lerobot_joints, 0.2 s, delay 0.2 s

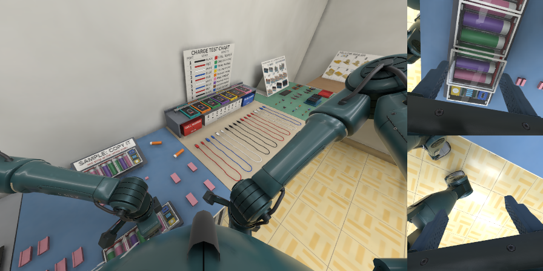R joints 105 18 -131 139 -109 56 -135, 232 -89 87, 1 1 -100, 98 -22 0, 86. L joints 78 49 -113 139 -121 76 44, 255 164 57, 1 1 -100, 77 63 1, 77. Torso joints 427. Base. Head 0 41. Camera 114 0 563, 75 0 -66, 0 -100 0
{"right_j1.pos": 105.3, "right_j2.pos": 17.7, "right_j3.pos": -130.6, "right_j4.pos": 139.0, "right_j5.pos": -109.2, "right_j6.pos": 55.7, "right_j7.pos": -135.2, "right_grip.pos": 79, "left_j1.pos": 77.8, "left_j2.pos": 49.2, "left_j3.pos": -112.9, "left_j4.pos": 138.6, "left_j5.pos": -120.7, "left_j6.pos": 76.3, "left_j7.pos": 44.3, "left_grip.pos": 70, "t1.pos": 427.1, "forward.pos": 0.0, "left.pos": 0.0, "turn_left.pos": 0.0, "pan.pos": 0.0, "tilt.pos": 41.3}

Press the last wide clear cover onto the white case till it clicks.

{"right_j1.pos": 105.3, "right_j2.pos": 17.7, "right_j3.pos": -130.6, "right_j4.pos": 139.0, "right_j5.pos": -109.2, "right_j6.pos": 55.7, "right_j7.pos": -135.2, "right_grip.pos": 79, "left_j1.pos": 76.8, "left_j2.pos": 49.2, "left_j3.pos": -113.1, "left_j4.pos": 137.9, "left_j5.pos": -121.6, "left_j6.pos": 75.4, "left_j7.pos": 44.5, "left_grip.pos": 68, "t1.pos": 427.1, "forward.pos": 0.1, "left.pos": 0.1, "turn_left.pos": 0.0, "pan.pos": -0.1, "tilt.pos": 41.2}
